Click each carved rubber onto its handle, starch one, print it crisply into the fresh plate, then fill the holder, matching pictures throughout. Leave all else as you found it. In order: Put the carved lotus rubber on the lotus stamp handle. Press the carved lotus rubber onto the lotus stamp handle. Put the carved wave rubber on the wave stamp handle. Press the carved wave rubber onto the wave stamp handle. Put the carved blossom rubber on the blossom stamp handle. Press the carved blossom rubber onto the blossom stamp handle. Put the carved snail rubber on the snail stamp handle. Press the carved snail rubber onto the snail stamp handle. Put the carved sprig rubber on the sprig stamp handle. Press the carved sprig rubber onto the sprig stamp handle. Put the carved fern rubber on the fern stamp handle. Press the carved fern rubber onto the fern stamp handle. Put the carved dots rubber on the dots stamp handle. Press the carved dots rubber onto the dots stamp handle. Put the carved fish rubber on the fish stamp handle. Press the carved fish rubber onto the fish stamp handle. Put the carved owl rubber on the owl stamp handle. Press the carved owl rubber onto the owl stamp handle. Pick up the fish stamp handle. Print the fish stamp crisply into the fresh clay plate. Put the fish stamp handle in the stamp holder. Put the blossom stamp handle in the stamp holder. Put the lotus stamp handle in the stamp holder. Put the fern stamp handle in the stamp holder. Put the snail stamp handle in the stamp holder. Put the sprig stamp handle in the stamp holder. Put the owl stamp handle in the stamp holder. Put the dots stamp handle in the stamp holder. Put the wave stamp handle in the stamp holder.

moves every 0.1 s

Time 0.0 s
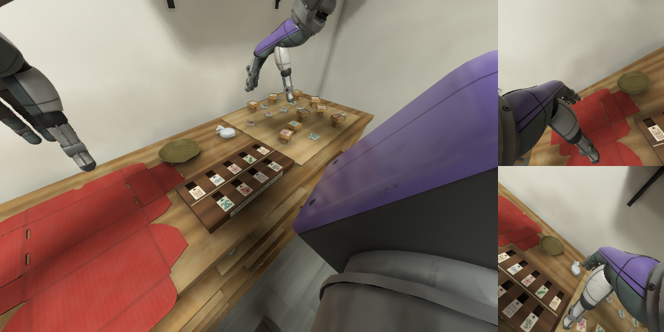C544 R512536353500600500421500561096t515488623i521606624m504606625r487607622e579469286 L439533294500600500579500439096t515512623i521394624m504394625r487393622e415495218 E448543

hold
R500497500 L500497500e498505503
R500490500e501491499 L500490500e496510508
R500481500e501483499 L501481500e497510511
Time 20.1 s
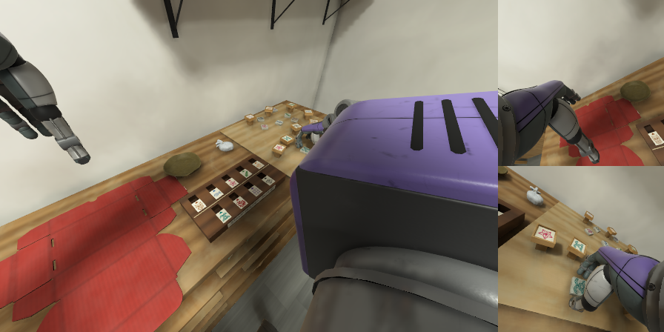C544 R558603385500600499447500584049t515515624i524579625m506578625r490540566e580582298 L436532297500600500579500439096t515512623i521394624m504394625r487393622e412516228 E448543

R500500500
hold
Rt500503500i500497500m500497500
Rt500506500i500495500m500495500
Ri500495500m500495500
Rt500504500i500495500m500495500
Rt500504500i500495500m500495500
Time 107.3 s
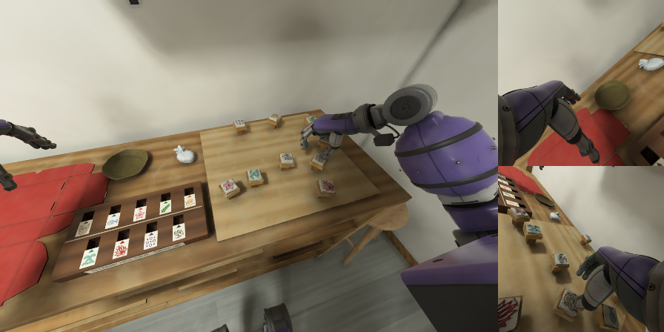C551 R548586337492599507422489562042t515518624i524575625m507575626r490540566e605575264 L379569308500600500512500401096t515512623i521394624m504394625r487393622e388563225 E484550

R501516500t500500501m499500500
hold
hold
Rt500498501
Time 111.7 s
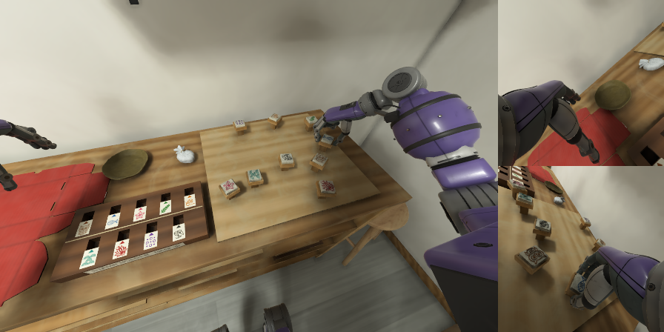C551 R566593356500600500413500548040t515519625i524573626m506573626r490540566e601566279 L379569308500600500512500401096t515512623i521394624m504394625r487393622e388563225 E484550

Rt500504499i499498500m500497499
Rt501513498i499496499m500494498r500501498
Rt502521495i499493498m500491497r500500497
Rt502521495i499491498m500490497r500500497
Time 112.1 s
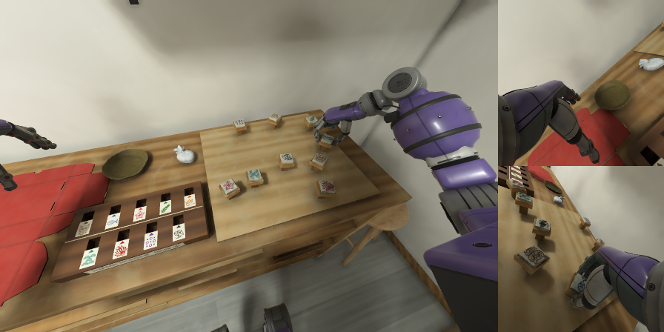C551 R566593356500600500413500549037t515520624i524573625m506573625r490540564e601566279 L379569308500600500512500401096t515512623i521394624m504394625r487393622e388563225 E484550

Rt501521495i499490498m500489497r500500497
Rr500500497 Li499500500m500507500r500502500
Rr500500497 Li497500500m500533494r500520501
Rr500501497 Li495500500m501555473r501552487
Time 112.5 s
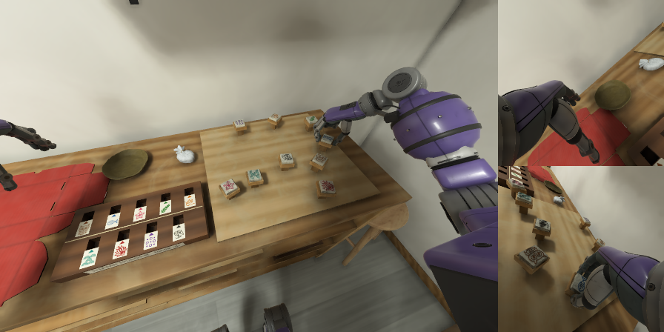C551 R566593356500600500413500549037t515521624i524573625m506573625r490540560e601566279 L379569308500600500512500401096t515512623i520394624m504406625r488399622e388563225 E484550

Lm502550457r502562457
Rr500501497 Li497500500m502527461r502540448
Lr502513462
Lm500502493r501502487
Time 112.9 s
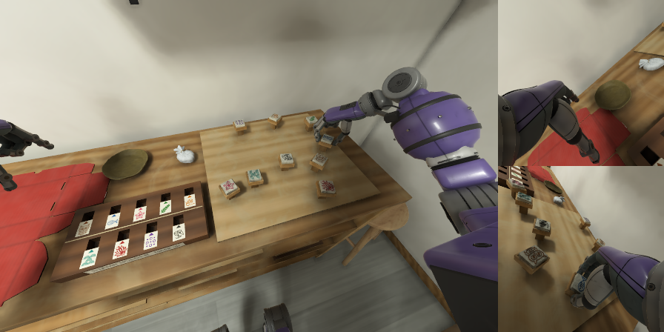C551 R566593356500600500413500549037t515521624i524572625m506573625r490541557e601566279 L379569308500600500512500401072t515512623i515395624m506456579r490460572e388563225 E484550

Rr500501499 Lm500500495r500500494
R499498500 L501500500t500498501i500507502
R498488500 L508498500500498495500t500492501i500512501r500499498
R495476498498501502500 L518497501500497489500t500488501i500515501
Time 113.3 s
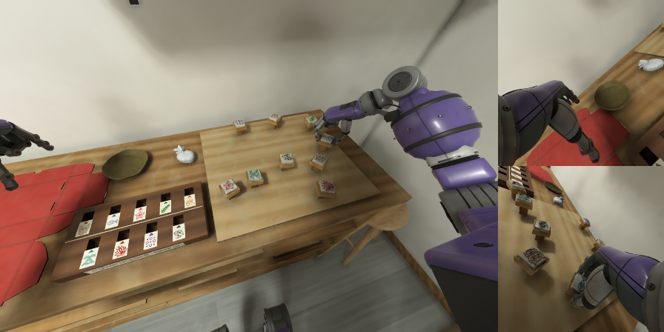C551 R565591356500600500413500549037t515521624i524572625m506573625r490542556e601566279 L380569308503600500513499401066t515510624i515402626m506456575r490460566e388563225 E484550

R484469494492505507500 L529494502501495482500t500487501i500511500
R471469490486510511500 L537493503501494476500i500511500
R461474486482513515500 L542492503500493472500i500512500
R456481484480514517500 L544493503500492471500t500497498i500511500
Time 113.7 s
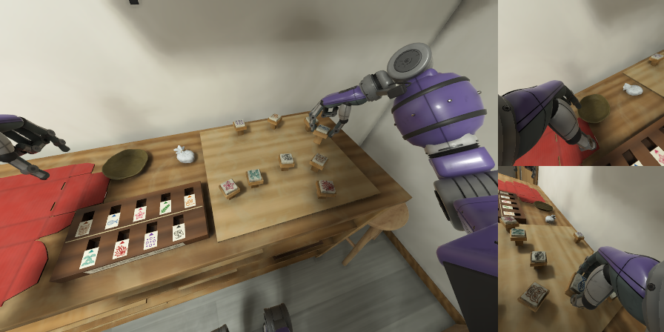C551 R555579352485598484419497559037t515521624i524572625m506573625r490542556e599564283 L395566309533594502520495402044t515497625i515418625m506456575r490460566e392568229 E484550

R454485482479515518500 L545493502500492471500t500492499i500505500
R455485482479515518500 L545494502500492471500t500489500i500505500e512518499
R455486482479515518500 L545494502500492471500t500488500e513519496
R455486482479515517500 L545494502500493472500t500497500i500505499
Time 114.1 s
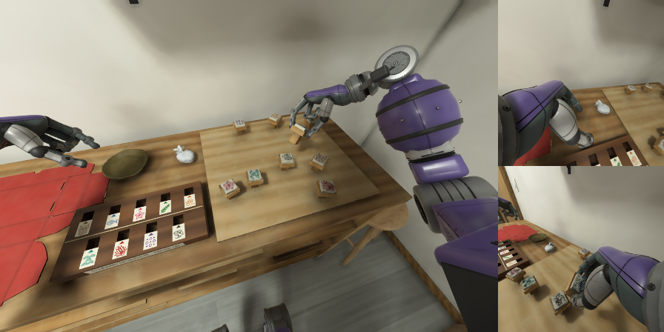C551 R534572343456582463435499576037t515521624i524572625m506573625r490542556e593571283 L416562310568573509528485405030t515486625i515426626m506456574r490460566e398576230 E484550

R455487482480514517500 L546494503501493472500t501482497i502521495m500500498r500500498
R455486481479515518500 L547495502501492471500t500498500i499500500m500500499r500500499
R455487481479515518500 L547495502500492471500t500498500i500498501m500500501
R455487481479515518500 L546495502500492472500t499504501i499489502m500500501r500500501
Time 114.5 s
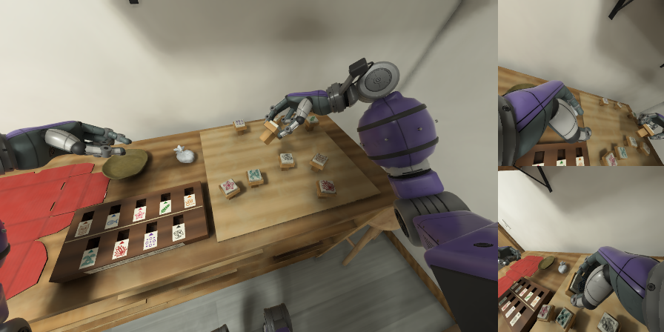C551 R514565335430555455451509587037t515521624i524572625m506573625r490542556e587579280 L436558312590540518530474408020t516479624i515431625m506456574r490460565e410588229 E484550

R454488480479515518500 L544495502500493473500e545529496
R455487479479515518500e475527483 L540496501500494476500e546526495
R454487479480515518500e471527482 L533497501501495480500
R457488481481514516500e469525482 L525498501501496485500
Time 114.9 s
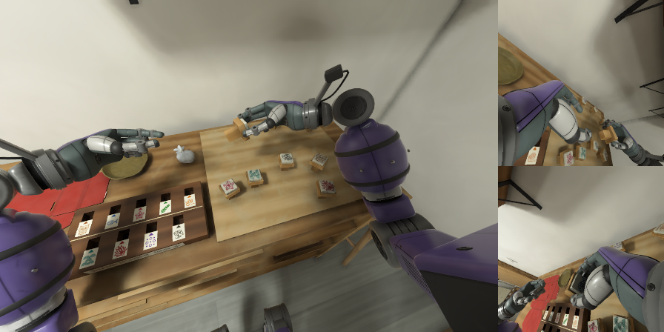C551 R494559327411522461466525591037t515521624i524572625m506573625r490542556e577590273 L453555313596507527528465411023t515480624i515427625m506456574r490460566e428598227 E484550

R462490483483512514500 L514499501500498492500
R468492486486509512500
R475495490492505507500
R480498493 L499500500500500500500
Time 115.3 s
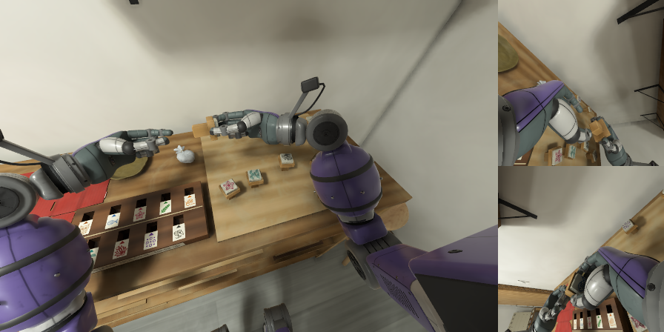C551 R481554321404500471473537589037t515521624i524572625m506573625r490542556e566597268 L457555313596500529527463411024t515480624i515427625m506456574r490460566e433600227 E484550

R483499494 L500500500
R484500495500500500500
R490500497
hold
